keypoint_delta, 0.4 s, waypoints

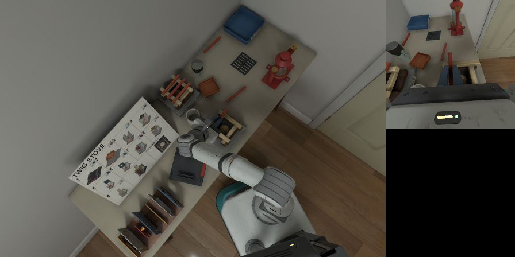R 1 1196 373, 52 59 62, 77 0 -64, 10. Camera 1340, -8 96 27, 100 9 0

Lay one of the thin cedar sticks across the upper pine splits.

R500522500503500499496500505
